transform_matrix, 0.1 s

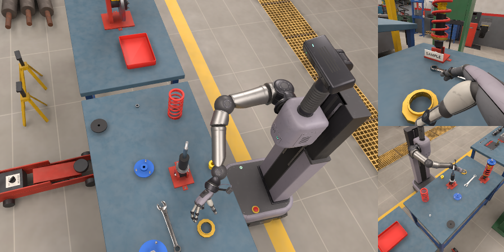R 509 260 67, -5 69 -72, 99 15 8, 81, tips 13 -11 103, 20 89 104, 5 90 105, -9 34 56. Base. Camera 782 584 1349, -20 -51 -83, -97 23 9
matrix: -0.159 0.986 -0.046 0.509 0.705 0.146 0.694 0.260 0.691 0.078 -0.719 0.067; gripper: 0.081; thumb: 0.013 -0.011 0.103; index: 0.020 0.089 0.104; middle: 0.005 0.090 0.105; ring: -0.009 0.034 0.056
base: 0.000 0.000 0.000

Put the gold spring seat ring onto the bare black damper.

matrix: -0.180 0.981 -0.068 0.510 0.700 0.176 0.692 0.262 0.691 0.077 -0.718 0.063; thumb: 0.013 -0.010 0.103
